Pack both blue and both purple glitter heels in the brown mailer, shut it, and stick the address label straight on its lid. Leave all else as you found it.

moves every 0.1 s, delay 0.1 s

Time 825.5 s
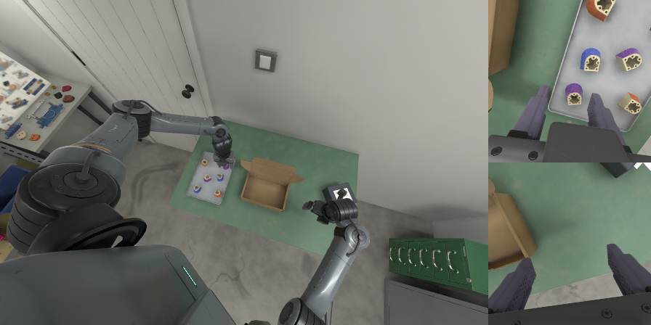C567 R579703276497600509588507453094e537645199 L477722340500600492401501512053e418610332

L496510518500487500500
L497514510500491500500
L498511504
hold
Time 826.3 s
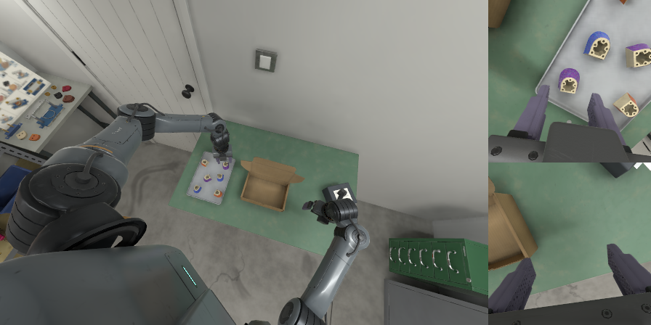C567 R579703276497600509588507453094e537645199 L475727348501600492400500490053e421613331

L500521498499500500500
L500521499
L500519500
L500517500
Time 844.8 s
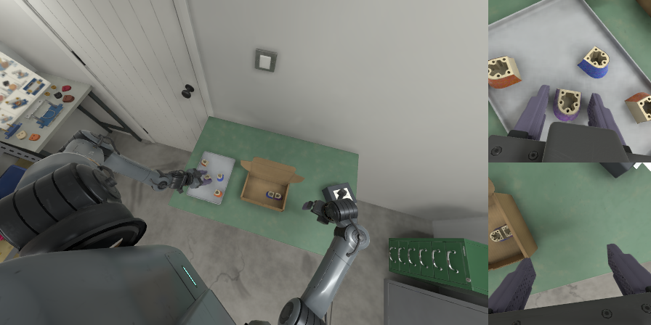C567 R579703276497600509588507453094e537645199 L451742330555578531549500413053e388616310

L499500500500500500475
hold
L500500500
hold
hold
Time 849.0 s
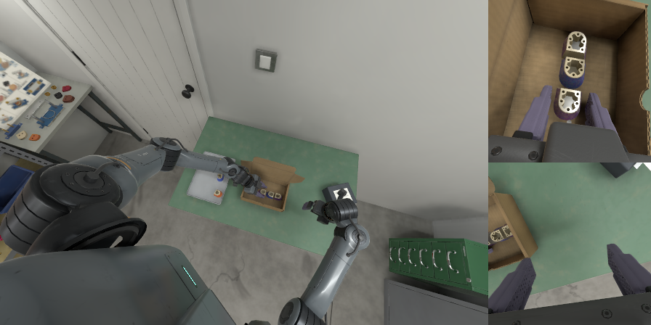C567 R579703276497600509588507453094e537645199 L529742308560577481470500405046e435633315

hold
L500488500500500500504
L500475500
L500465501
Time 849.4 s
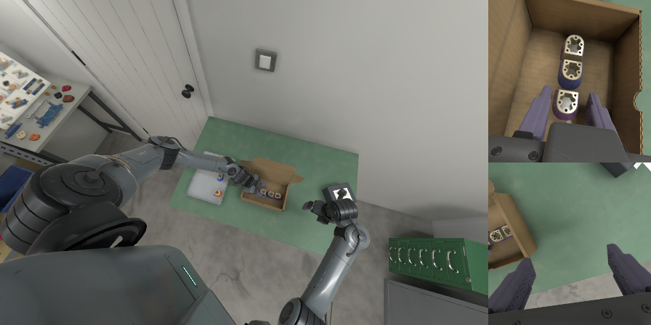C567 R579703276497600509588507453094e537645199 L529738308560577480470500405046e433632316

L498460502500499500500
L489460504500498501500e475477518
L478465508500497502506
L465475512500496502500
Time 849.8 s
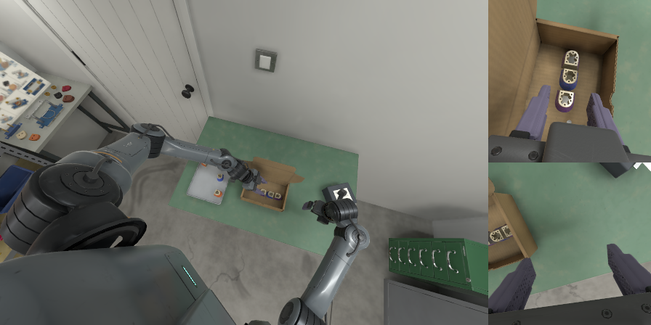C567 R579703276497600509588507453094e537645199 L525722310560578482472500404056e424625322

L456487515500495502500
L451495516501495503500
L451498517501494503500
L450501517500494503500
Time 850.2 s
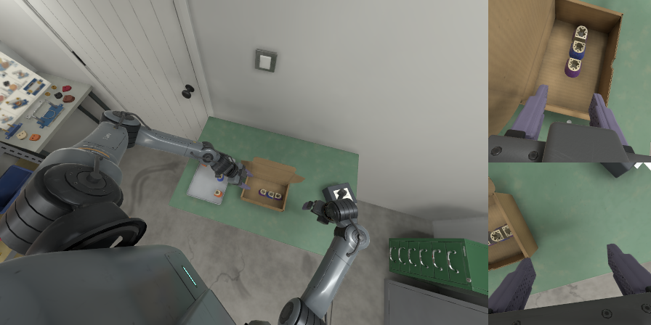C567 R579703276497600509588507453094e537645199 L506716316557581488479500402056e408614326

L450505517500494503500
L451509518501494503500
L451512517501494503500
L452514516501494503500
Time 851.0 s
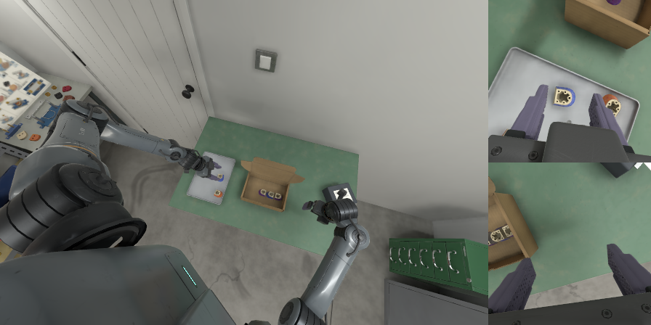C567 R579703277497600509588507453094e538645199 L467726330552585498495500400056e391601324

hold
hold
hold
L503511501e508508501
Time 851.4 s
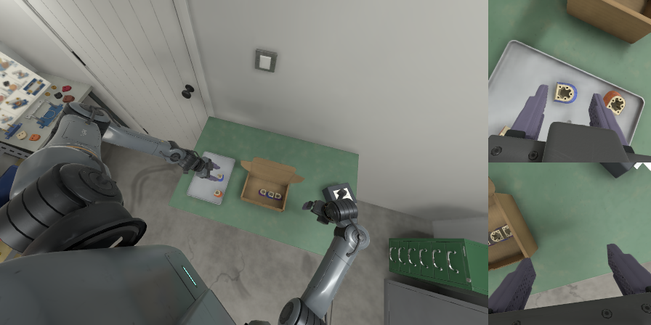C567 R579703276497600509588507453094e537645199 L466728330551586498496500400056e392603323

L506521502
L508524501
L505524500500501500500
L504522500
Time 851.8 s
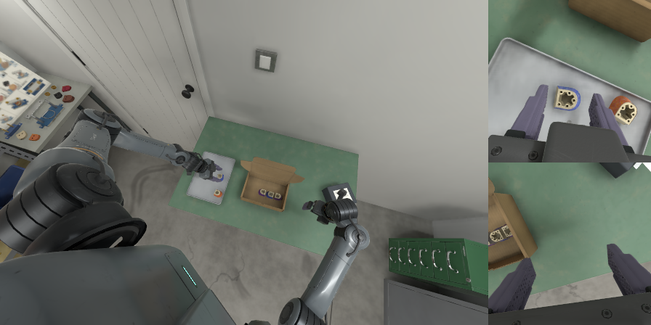C567 R579703276497600509588507453094e537645199 L469736331551586498496500400056e396609322

L505518500
L503511500
hold
hold
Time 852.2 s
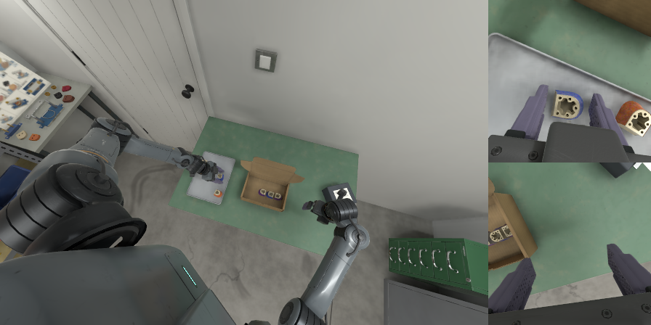C567 R579703276497600509588507453094e537645199 L470743330551586497495500400056e400616320

L500499500501500500475
hold
L500500500
hold
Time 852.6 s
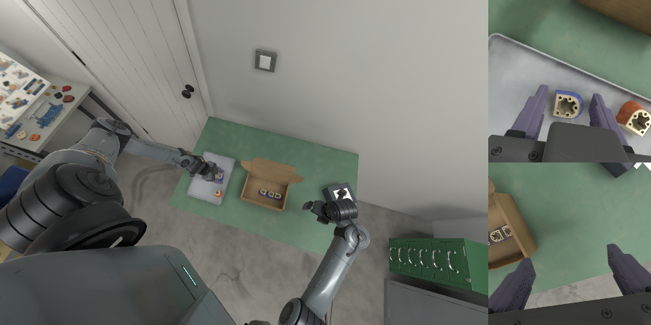C567 R579703276497600509588507453094e537645199 L470743330551586498495501400056e400616320

hold
hold
hold
hold
L500488500500500500490
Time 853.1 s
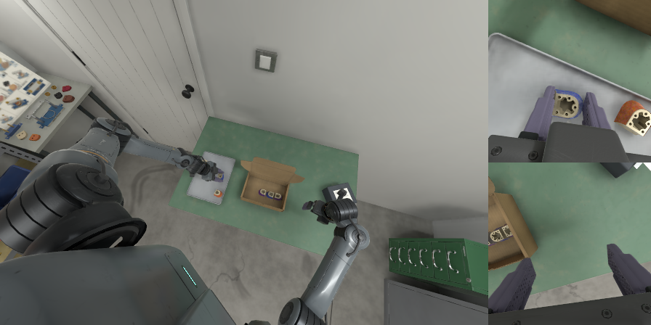C567 R579703276497600509588507453094e537645199 L470743331551586498495501400039e400616320

L501475500
L506464499
L515459494499502500500
L528464489499504500500
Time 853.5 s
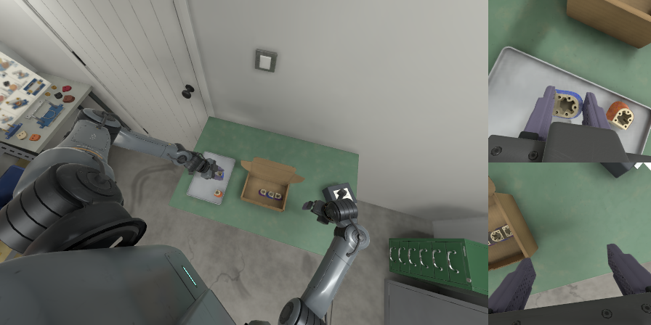C567 R579703276497600509588507453094e538645199 L472731330551586498495501400038e396609323

L538472486500506500500
L544479483500507500500
L546484483499507499500
L548489482499507499500
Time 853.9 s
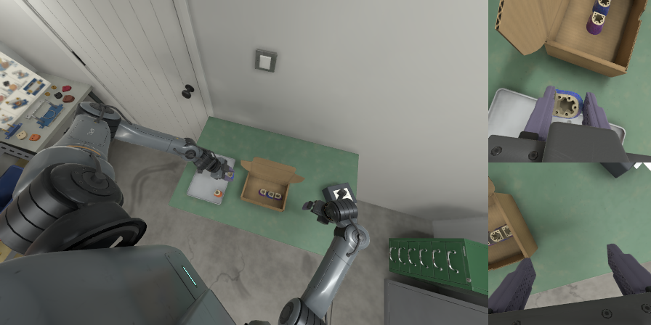C567 R579703276497600509588507453094e537645199 L489719324551586493486501401038e398606326

L548495482500507500500e530518504
L547503482500507500500
L543510484500507500500
L534520486500505500500
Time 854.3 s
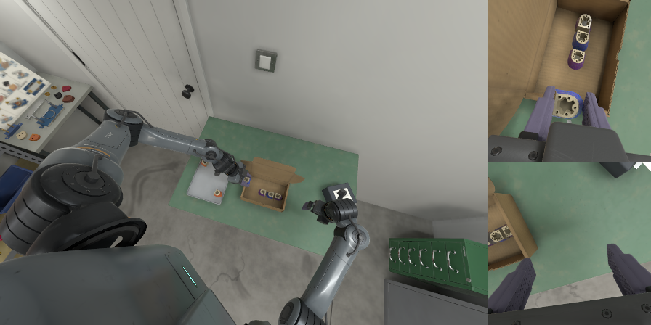C567 R579703277497600509588507453094e537645199 L509718316550585487475500403038e410614327

L524528490500503500500
L512533495500502500500
L504534499
L500532500
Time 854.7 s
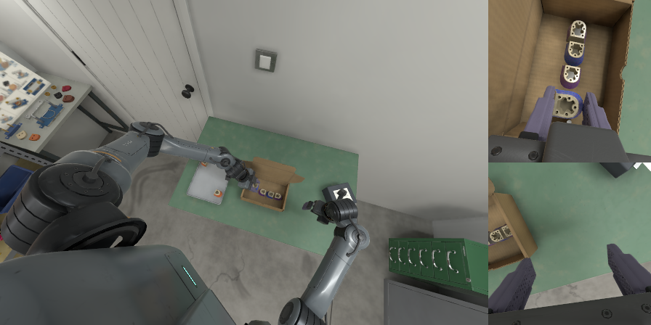C567 R579703276497600509588507453094e537645199 L518731312550585485471500404038e423624323

L499528499
L500521500
L500513500500500501512
L500505500
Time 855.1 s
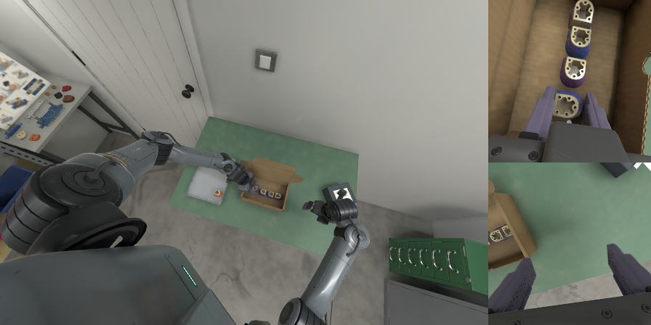C567 R579703276497600509588507453094e537645199 L518742312550585484471500404038e429629318

L499501501
hold
hold
hold
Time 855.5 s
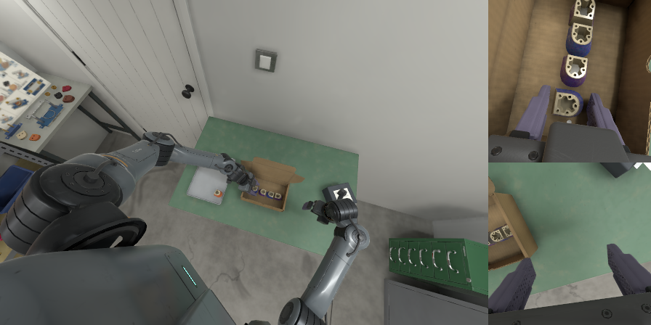C567 R579703276497600509588507453094e537645199 L518742312549586484470500404050e430630318

L500489500
L500476500
L500464501e484482516
L500456500500500499500
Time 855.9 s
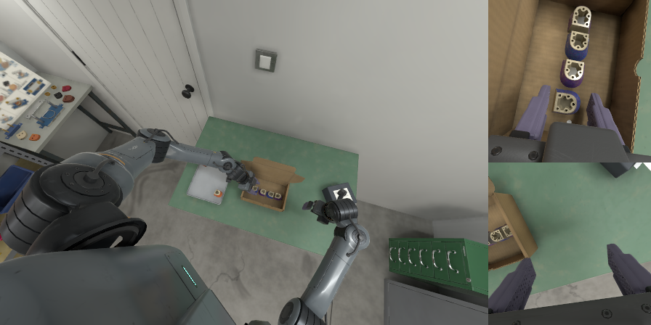C567 R579703276497600509588507453094e537645199 L518735312549586485471500404050e427628320

L498452498500498499500
L495451496500496498479
L492452493499493496500
L489453492499490495500
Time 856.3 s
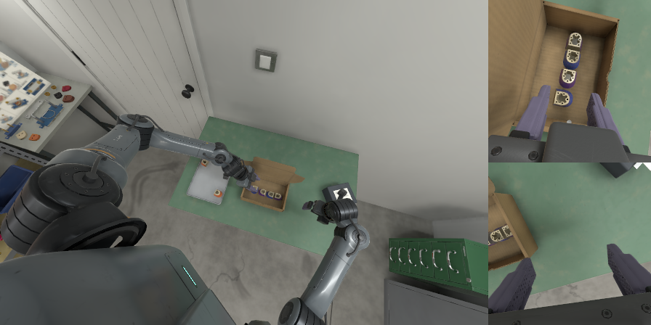C567 R579703276497600509588507453094e537645199 L517714311552585487475501403050e417618326

L488454491499489494500
L489456491499489494500
L491464492499491495500
L493474495499493497500
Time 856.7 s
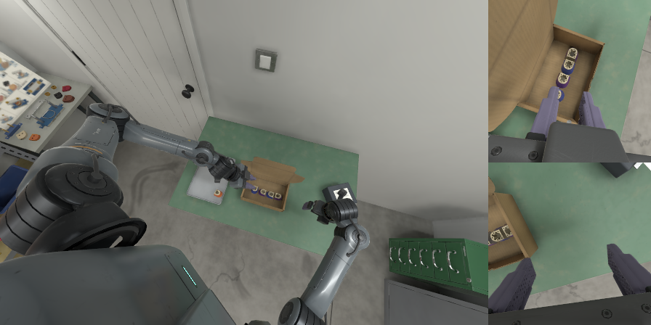C567 R579703276497600509588507453094e537645199 L511694307560580495491501400029e403608327

L496487497
hold
L501500500500500499500
hold
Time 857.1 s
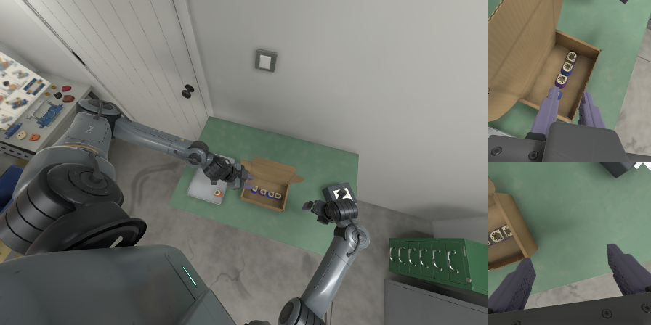C567 R579703276497600509588507453094e537645199 L510689306561579497495500400029e399604327

hold
hold
R500500500500502500500
R501500499501506500500
R503500497502511501500
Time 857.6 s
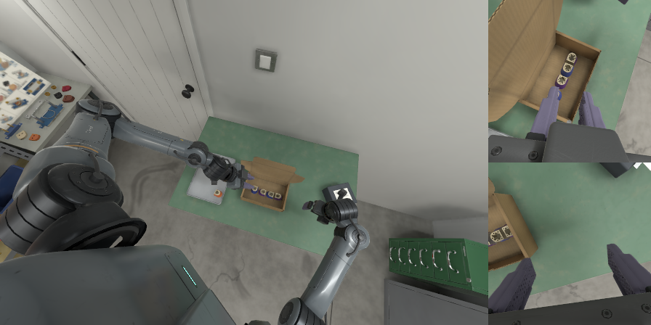C567 R579703276497600509587507452094e537645199 L510689306562579497495500400029e399604327

R504500495503517501500
R505499494503523501500
R507499492504528502500
R510498491506533502500e493505485
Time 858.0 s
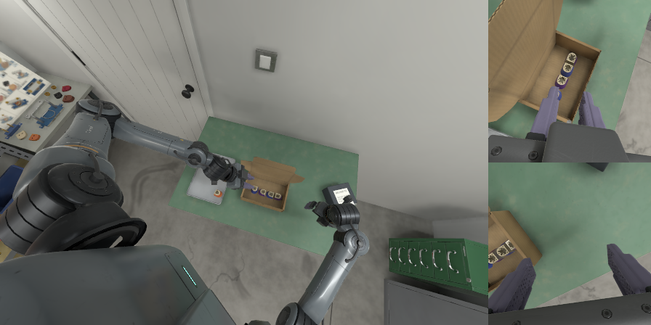C567 R581703274499599513573510432094e535647195 L510689306562579497495500400029e399604327

R511497488507537503500e493505482
R513495485508540503500e490505480
R515493483509543504500e488505478
R516491481510546505500e487505477
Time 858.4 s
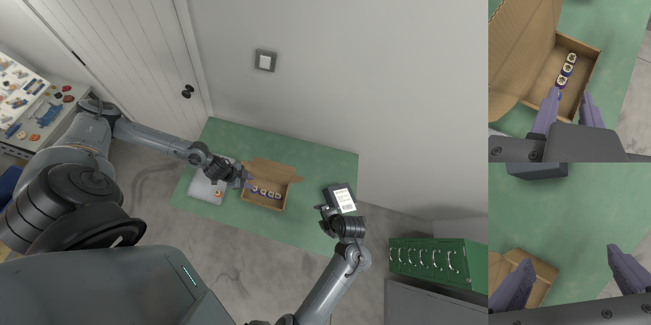C567 R586701269505597523526521406094e531650187 L510689306562579497495500400029e399604327

R518489479511547505500e487504475
R518487477512547505500e486504474
R518484475514546505500e486503474
R518482474515545505500e486501474
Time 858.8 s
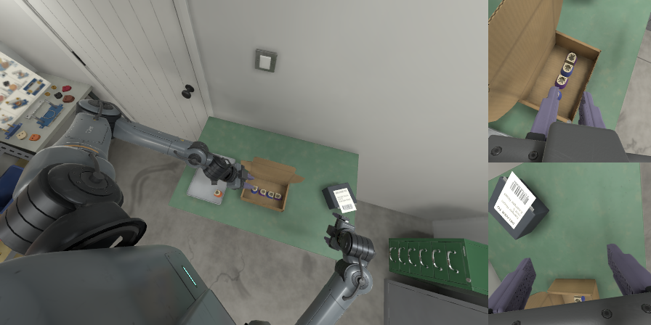C567 R593697260517593531458536417094e525651177 L510690306562579497495500400029e399604327

R518480473516544505500e487500475
R516479474517541505500e487499476
R515479474517537504500e488498477
R513479475516534504500e490498479
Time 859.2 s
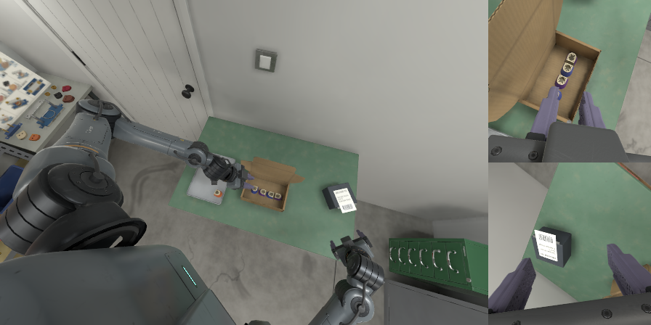C567 R601688249533587537415544471094e518652167 L510689306562579497495500400029e399604327

R511480478515530504500e491498481
R510481481514525503500e492497484
R508483483512521502500e494497486
R506487486510516502500e495498488
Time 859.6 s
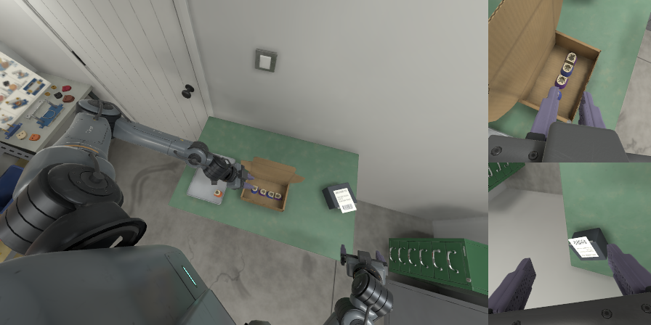C567 R606679239546580539411540522094e514650159 L510689306562579497495500400029e399604327

R504490490507511501500e497498491
R502494494504507500500
R501498498502503500500
hold
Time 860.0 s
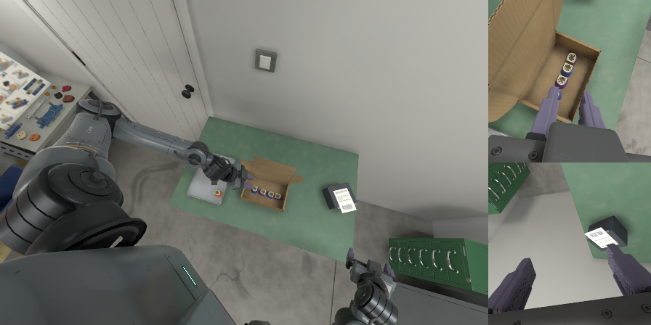C567 R608674234552576538417535543094e512650155 L510689306562579497495500400029e399604327

R500500500500500500500
hold
hold
B503499506
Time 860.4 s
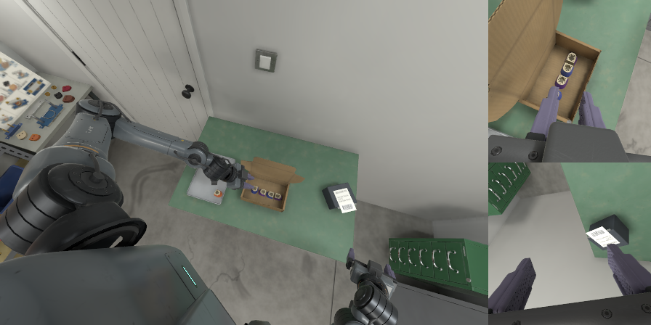C567 R608674234552576538417535544094e512650155 L510690306562579497495500400029e399604327

B509496519
B518493535
B526490549
B532488560
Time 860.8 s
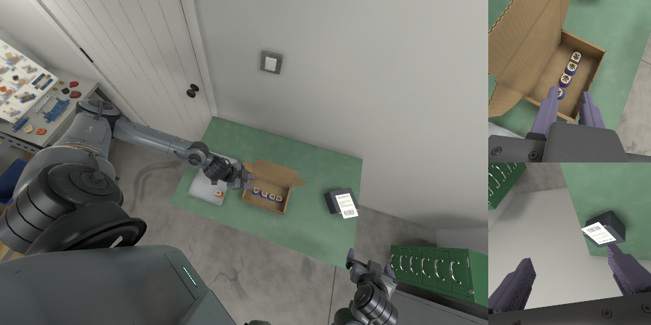C567 R609674234551576539416535542094e515650153 L510690305562579498497500400029e399604324

B534488566
B535488567
R499500501 B533488564
B529489556
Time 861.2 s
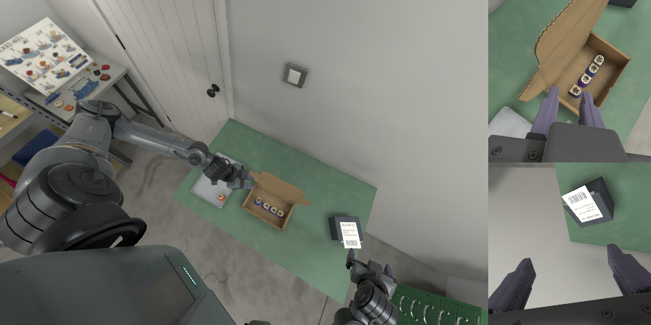C567 R605675240551576539416535542094e510650159 L505690310562579499497500400029e394605329

B522492544
B515495529
B506498513
hold
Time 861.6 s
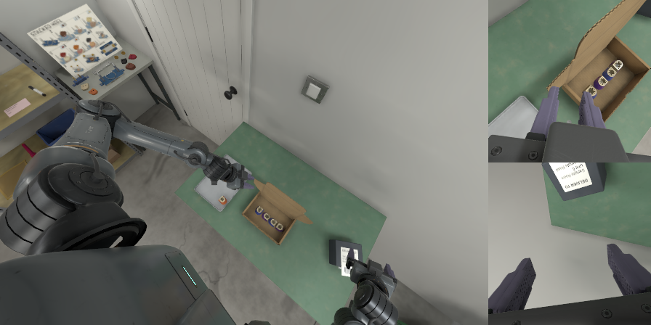C567 R607679238552576539417535543094e512654158 L508694309562579498496500400029e397609329

hold
hold
hold
hold
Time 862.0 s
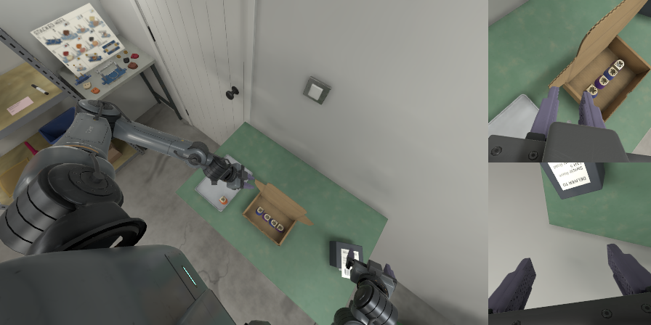C567 R606673231552576538417535544094e510649152 L508688303562579497495500400029e397603325

hold
R499501501499499500500
R496506505496496501500e501501505
R492511510493492503500e502502513
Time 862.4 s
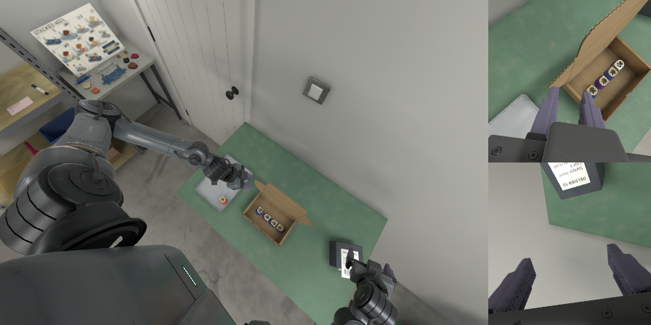C567 R606674231551577538416535542094e511649152 L508689303562579497495500400029e397603325

R487516516490487504500e503503518
R482519520486482505500e505504522
R476520525484478506500e506504527
R471519529484473507500
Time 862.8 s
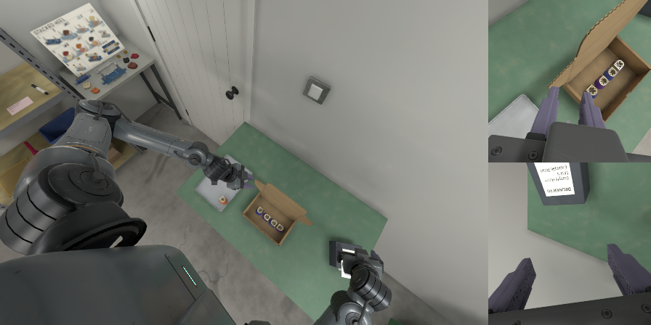C567 R599681239538586534407534516094e512650159 L508689303562579497495500400029e397603325

R467516531485469508500
R466511531486467508500
R465506531487466508500e507498533
R466502528490468508500e508497529
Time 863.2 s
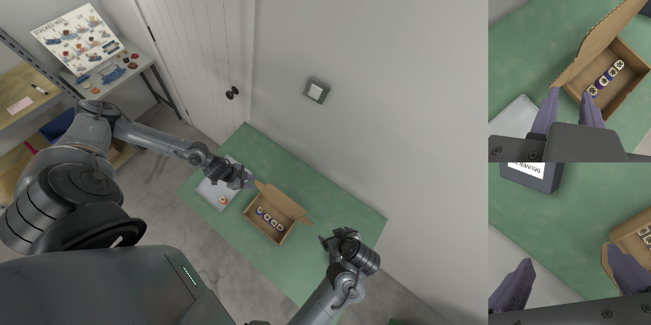C567 R585687253513596525409522465094e515650173 L508688303562579497495500400029e397603325

R469499523492471508500e506497526
R474497518494475507500e505497522
R481497513496481505500e503497516
R488498508498488503500e501498510
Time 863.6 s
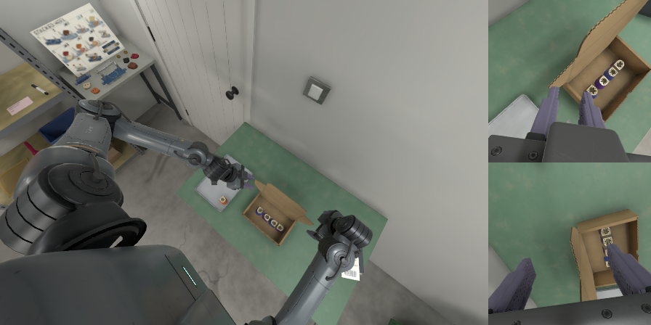C567 R572687262494599515430507429094e518649184 L508688303562579497495500400029e397603325

R495499503
R499499501500499500500
hold
hold
